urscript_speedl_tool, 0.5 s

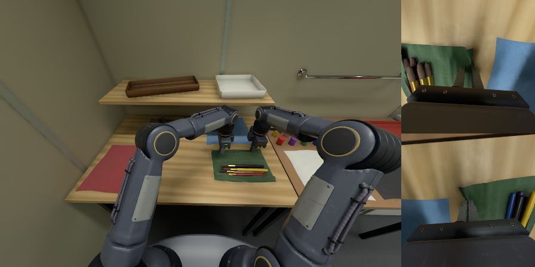R 273 536 464, 0 100 0, 0 0 -100, 2. L 110 536 459, 0 100 0, 0 0 100, 15. Base. Head 0 42. Camera 549, 0 67 74, 100 0 0

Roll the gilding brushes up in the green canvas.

speedl(in_tool([-0.001, 0.001, -0.006, 0.00, -0.01, 0.00]), a=5) # right
rq_move(220) # right
speedl(in_tool([-0.001, 0.000, -0.005, 0.00, 0.00, 0.00]), a=5) # left
rq_move(220) # left
set_base([0.000, 0.000, 0.000])
set_head([0.00, 0.00])
